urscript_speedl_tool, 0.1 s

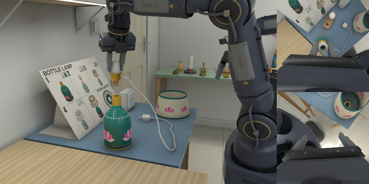R 383 245 1039, -34 93 -12, -31 0 95, 110. L -82 151 837, -14 93 33, 93 1 37, 31. Camera 440, 0 28 96, 100 1 0

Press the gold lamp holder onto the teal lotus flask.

speedl(in_tool([0.000, 0.000, 0.000, 0.00, 0.00, 0.00]), a=5) # right
rq_move(0) # right
speedl(in_tool([-0.051, -0.007, 0.017, 0.00, 0.00, 0.00]), a=5) # left
rq_move(255) # left
